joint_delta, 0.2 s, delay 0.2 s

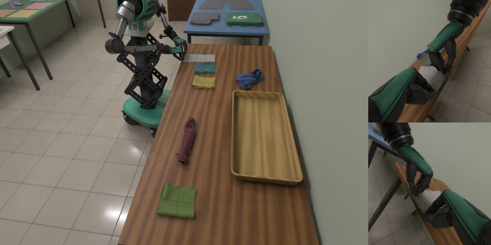R joints -25 49 -27 129 1 -19 25, 306 -99 794, 30 24 -92, 73 57 38, 0, tips 12 40 125, 17 52 126, 3 53 126, -13 47 122, -27 49 109. L joints 8 43 -65 123 -26 -38 56, 310 -17 795, 31 -24 -92, -73 56 -39, 0, tips 11 -42 125, 17 -51 125, 3 -52 126, -12 -45 120, -28 -49 110. Torso joints 300. Base. Camera 606 -1825 1680, -13 74 -66, 99 14 -3

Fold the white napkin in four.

R505515505518513481505500t506525489i503484493m501492496r500500500l500500500 L527506492521556466469500t507475489i502515494m502509495l500500500 B500500500
